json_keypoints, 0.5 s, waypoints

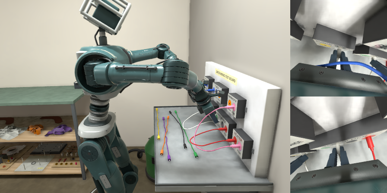R 572 -69 105, 51 16 -84, -1 -98 -20, 11. L 575 80 103, 52 -16 -84, 0 -98 19, 12. Base. Camera 262 -964 507, -4 96 -29, 100 3 -4
{"right": {"points": [510.5, -88.7, 206.0, 572.0, -53.9, 107.7, 571.6, -84.4, 101.6]}, "left": {"points": [511.7, 99.5, 203.1, 574.6, 64.2, 105.9, 574.5, 95.5, 99.7]}, "base": [0.0, 0.0, 0.000]}

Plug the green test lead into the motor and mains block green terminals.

{"right": {"points": [496.9, -90.6, 214.0, 558.0, -50.9, 116.5, 557.4, -91.2, 108.3]}, "left": {"points": [498.1, 100.0, 210.9, 560.6, 60.8, 114.0, 560.2, 101.1, 106.1]}, "base": [-0.6, 0.0, 0.000]}
